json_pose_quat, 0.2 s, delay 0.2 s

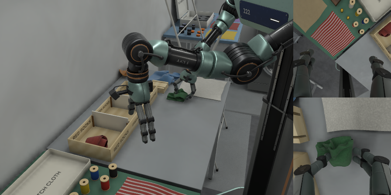R 159 -447 36, 18 -17 -97, -71 66 -24, 51, tips 0 -35 146, 12 33 147, -12 33 147. L 613 96 312, 0 0 -100, 0 -100 0, 126, tips 0 75 145, 12 -74 147, -12 -74 147. Base. Camera 850 755 800, -32 -81 -50, -93 38 -1
{"right": {"position": [0.159, -0.447, 0.036], "rotation": [0.049, -0.398, 0.909, -0.113], "gripper": 0.051, "thumb": [0.000, -0.035, 0.146], "index": [0.012, 0.033, 0.147], "middle": [-0.012, 0.033, 0.147]}, "left": {"position": [0.613, 0.096, 0.312], "rotation": [0.001, -1.000, 0.000, 0.001], "gripper": 0.126, "thumb": [0.000, 0.075, 0.145], "index": [0.012, -0.074, 0.147], "middle": [-0.012, -0.074, 0.147]}, "base": [0.000, 0.000, 0.000]}

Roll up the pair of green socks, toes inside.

{"right": {"position": [0.160, -0.448, 0.032], "rotation": [0.084, -0.392, 0.896, -0.192], "gripper": 0.045, "thumb": [0.000, -0.030, 0.145], "index": [0.012, 0.030, 0.146], "middle": [-0.012, 0.030, 0.146]}, "left": {"position": [0.613, 0.096, 0.313], "rotation": [0.000, -1.000, 0.000, 0.002]}}
